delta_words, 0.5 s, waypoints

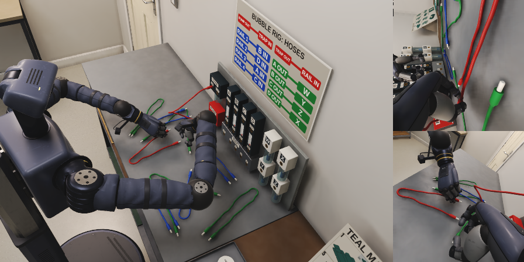R -49 1052 986, -14 99 -8, -44 1 90, 12, tips 17 28 106, 18 65 107, 7 43 74, -10 40 66, -22 39 59. L -148 1123 1107, 58 68 45, -61 0 79, 0, tips 17 -37 124, 17 -57 126, 6 -45 63, -10 -43 56, -22 -41 51. Base. Camera 1157, 0 71 71, 100 0 0

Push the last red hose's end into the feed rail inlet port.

R left 14 down 49 away 72 ccw 2 close 1t500500500i500500500m500500500r500500500l501500499 L right 0t504474488i505528486m500500500r500500500l501501501 B500500500
